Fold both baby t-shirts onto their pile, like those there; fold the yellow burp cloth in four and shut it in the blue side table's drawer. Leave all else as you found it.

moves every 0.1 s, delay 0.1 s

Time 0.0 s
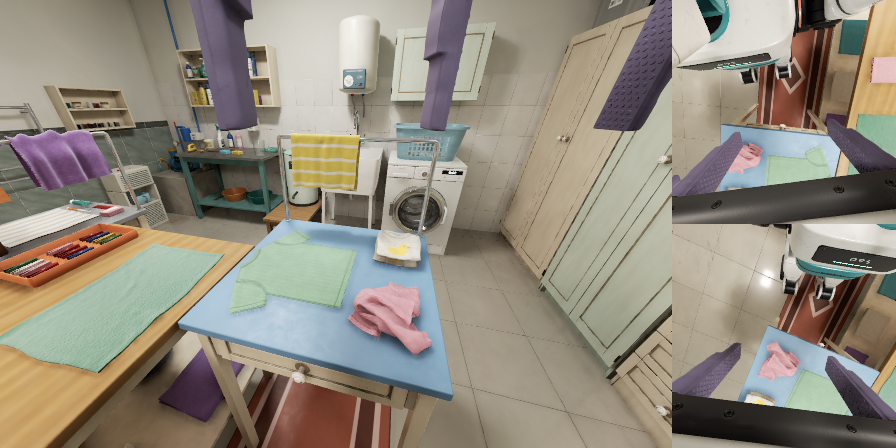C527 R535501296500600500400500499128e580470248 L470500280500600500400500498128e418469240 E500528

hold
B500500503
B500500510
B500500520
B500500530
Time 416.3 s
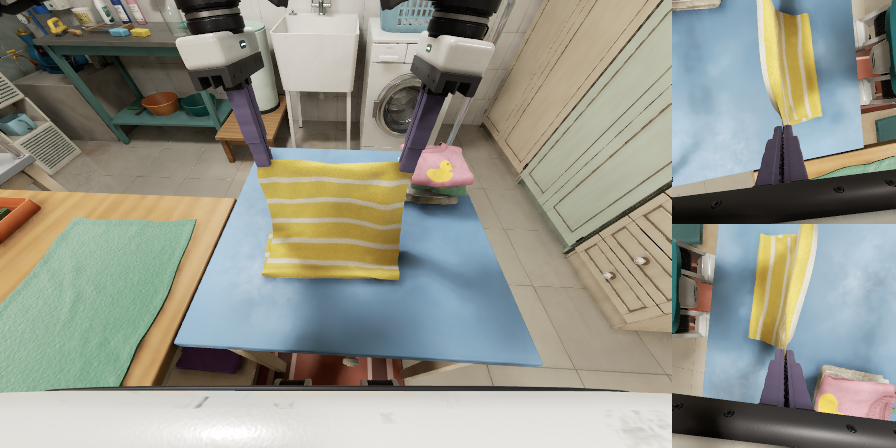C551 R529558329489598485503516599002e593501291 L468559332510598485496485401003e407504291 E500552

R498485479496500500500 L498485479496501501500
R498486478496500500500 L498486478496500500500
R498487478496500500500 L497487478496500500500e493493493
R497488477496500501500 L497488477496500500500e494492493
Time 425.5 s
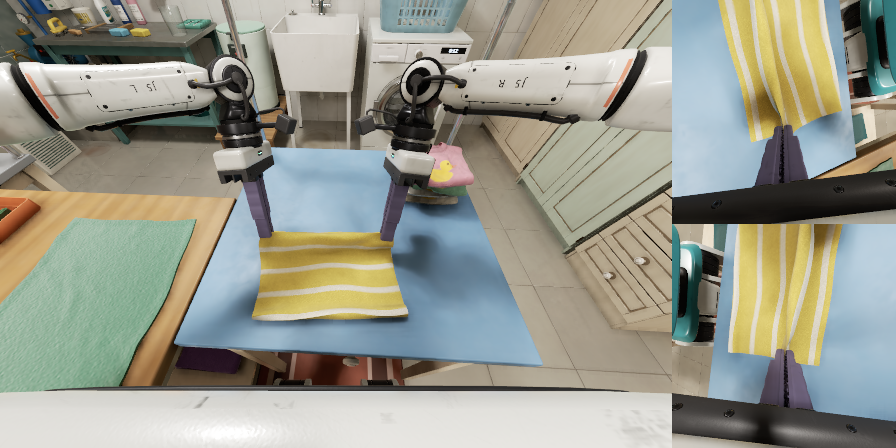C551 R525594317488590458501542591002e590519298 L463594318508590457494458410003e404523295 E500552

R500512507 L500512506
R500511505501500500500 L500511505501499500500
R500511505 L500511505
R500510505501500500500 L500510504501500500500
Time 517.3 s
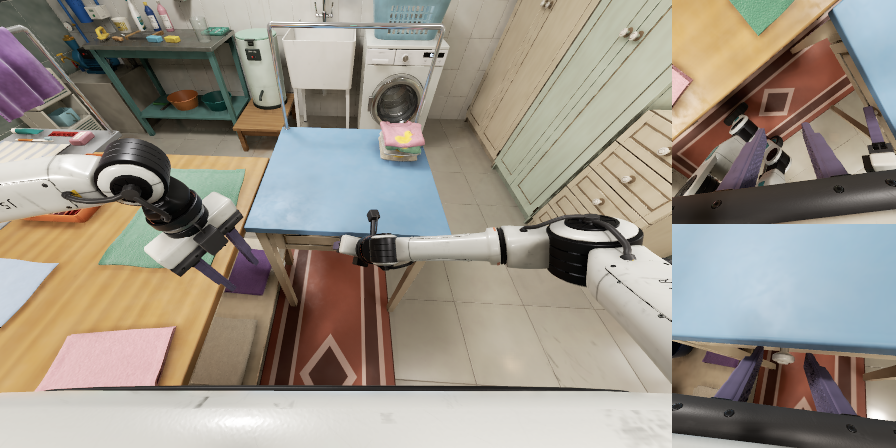C551 R507655349473581551594534496061e588565293 L450607303514599500553493584058e374534269 E500552

R505483488 L500500500500500500504
R506483488
R507483487500500500507 L500500500500500500503
R509483485498498499500e513485499
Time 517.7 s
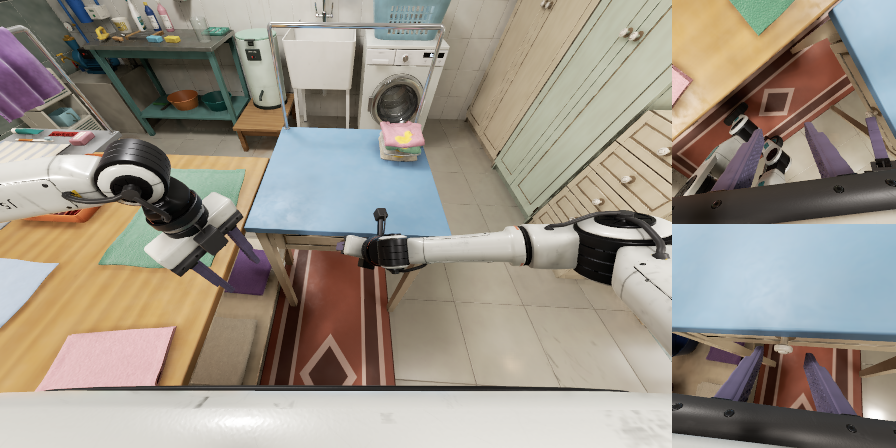C551 R510648343473581552594534496061e594562291 L450607303514599500553493584065e374534269 E500552

R511482483497497498510e514480500 L500500500500500500504
R513482482496497498500
R513482480496496498505 L500500500500500500504
R513481480496496497500
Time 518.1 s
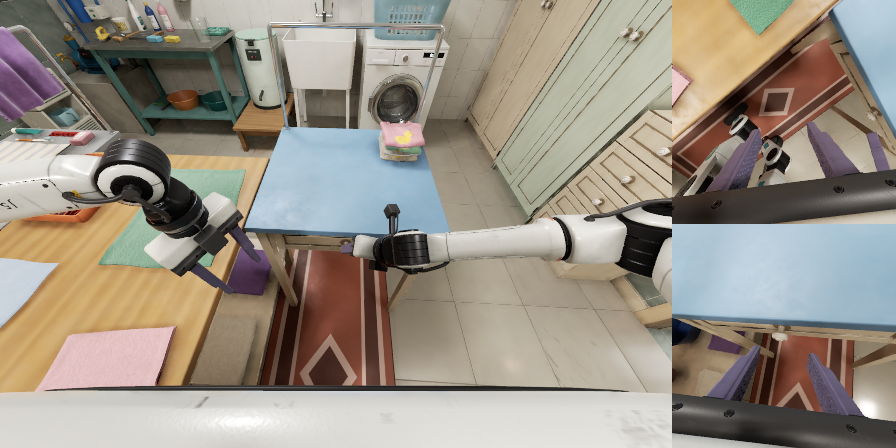C551 R515640335473584547595532499076e601555290 L450607303514599499553493584073e374534269 E500552

R514482480496496497504 L500500500500500500504
R514483481496496498500
R515483481496496498503 L500500500500500500504
R515484482496496497500e514479493
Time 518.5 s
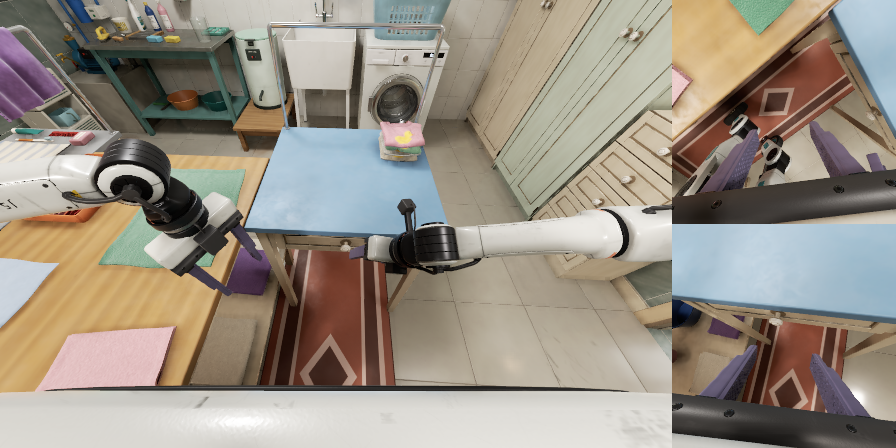C551 R522631327473587541596528503083e608547287 L450607303514599499553493584081e374534269 E500552

R516485483495495497503e512480492 L500500500500500500504
R517486484495495497500e514483489
R517487484496495497504 L500500500500500500503
R518488484496495497500
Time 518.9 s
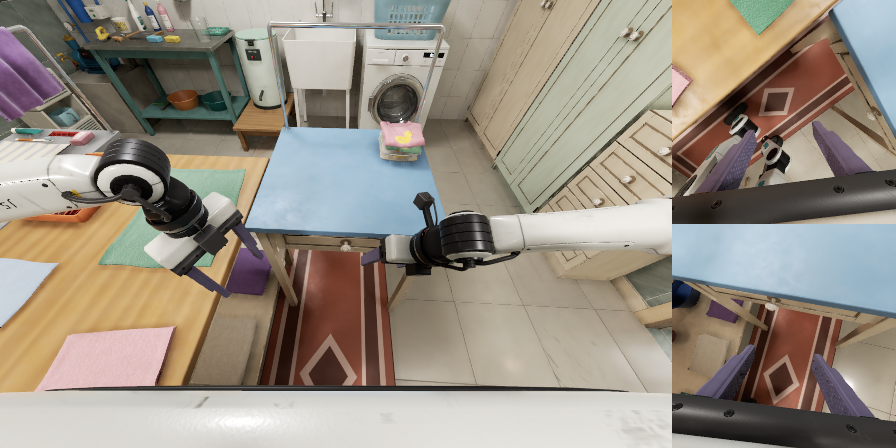C551 R529624319474591533597524509090e615539283 L450607303514599499553493584088e374534269 E500552

R518488485495496496503 L500500500500500500504
R518487485495495496500 L500500500
R518487485495495497503 L500500500500500500504
R518488484495496497500
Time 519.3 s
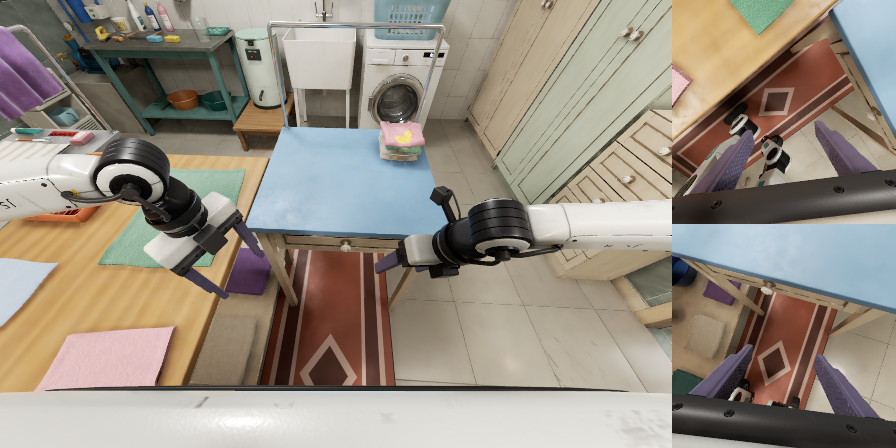C551 R537618312477594525597520515096e621533276 L450607303514599499553493584096e374534269 E500552

R517488484496495497504 L500500500500500500504
R518487485496495497500
R517488486496496497500e507490486
R510493491497497498500
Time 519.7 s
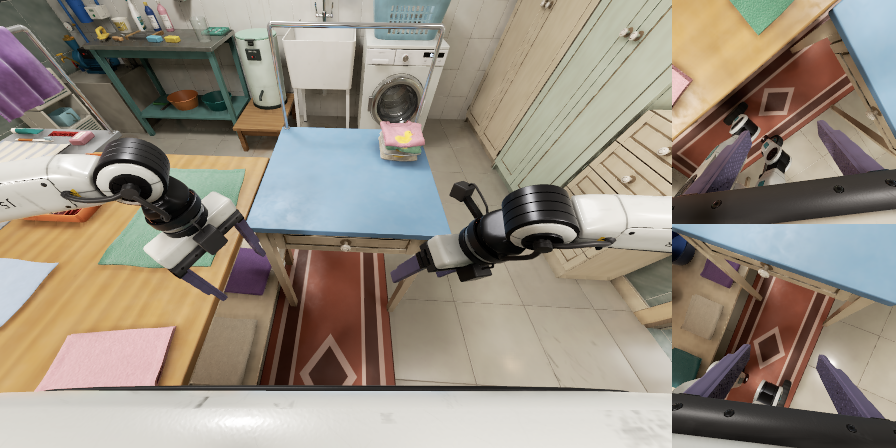C551 R545613305479596517596517520100e627530268 L450607303514599499553493584100e374534269 E500552

hold
hold
hold
hold
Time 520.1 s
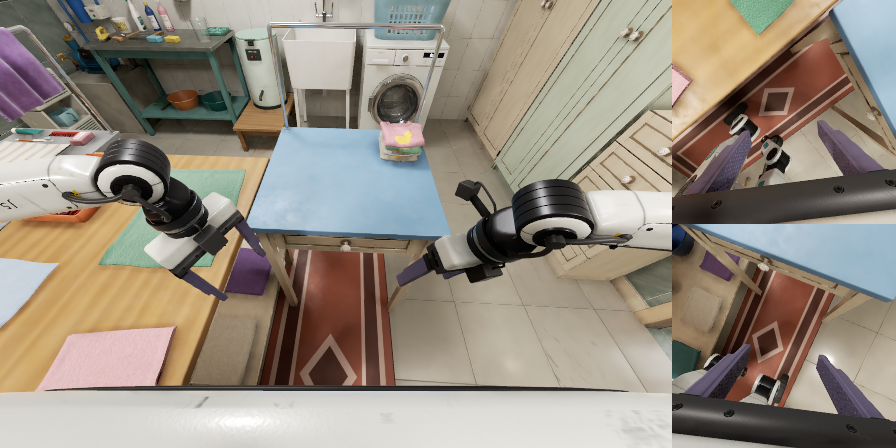C551 R547612304480597515596516522100e628528266 L450608303514599499553493584100e374534269 E500552

hold
hold
hold
hold
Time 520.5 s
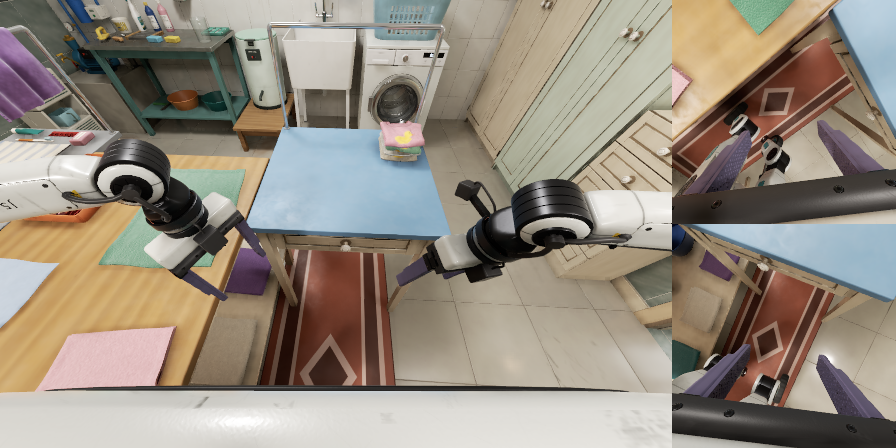C551 R547612304480597515596516522100e628528266 L450608303514599499553493584100e374534269 E500552

hold
hold
hold
hold
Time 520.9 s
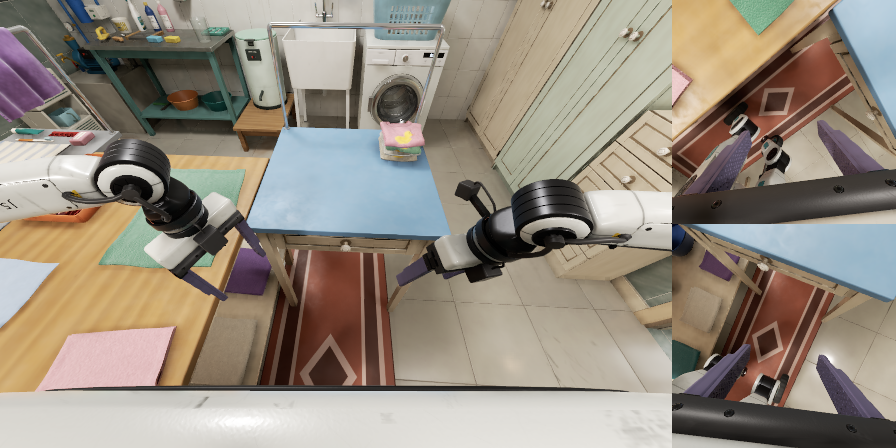C551 R547612304480597515596516522100e628528266 L450608303514599499553493584100e374534269 E500552

done
